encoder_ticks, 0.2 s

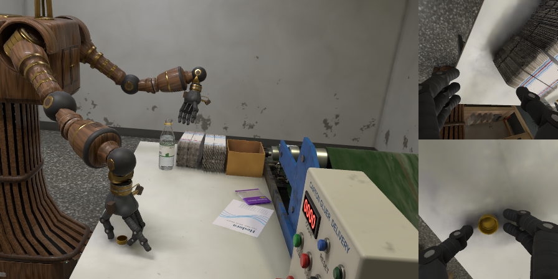R joints 49 45 23 28 -82 -19, 527 -720 20, 0 0 -100, 93 -37 0, 45, tips 0 -32 145, 23 31 147, 0 31 147, -23 102 129. L joints 51 0 57 26 -115 123, 670 141 135, -14 -40 -90, 42 -85 32, 86, tips 0 53 145, 23 -51 147, 0 -51 147, -23 -51 147. Torso joints 712. Camera 728 -1691 662, 3 95 -32, 100 0 8
2608,2558,2307,2362,1112,1831,45,0,-32,145,23,31,147,0,31,147,-23,102,129,2629,2046,2700,2348,742,3450,86,0,53,145,23,-51,147,0,-51,147,-23,-51,147,712

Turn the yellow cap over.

2616,2555,2293,2356,1120,1827,45,0,-32,145,23,30,146,0,31,147,-23,103,129,2629,2046,2699,2348,743,3450,86,0,53,145,23,-51,147,0,-51,147,-23,-51,147,712
